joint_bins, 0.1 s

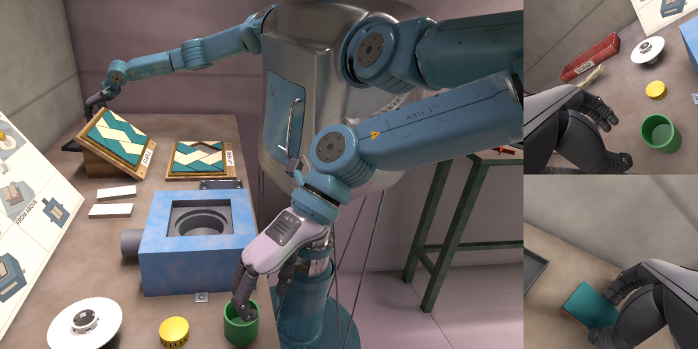R joints 57 54 -53 41 -127 44 -146, 553 -640 24, -1 0 -100, 75 -66 0, 44, tips 15 17 125, 24 76 126, 6 77 125. L joints 25 106 -53 144 26 -52 94, 328 394 112, 0 0 -100, -95 -30 0, 42, tips 15 -18 124, 23 -75 125, 7 -75 126. Torso joints 340. Base. Camera 481 707 490, -35 -81 -47, -92 38 5

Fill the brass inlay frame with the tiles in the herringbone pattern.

128 128 128 128 128 128 128 109 128 131 128 128 128 128 128 126 128 128 128 128 128 128 128 128 113 128 128 128 128 128 128 128 128 128 128 128 128 128
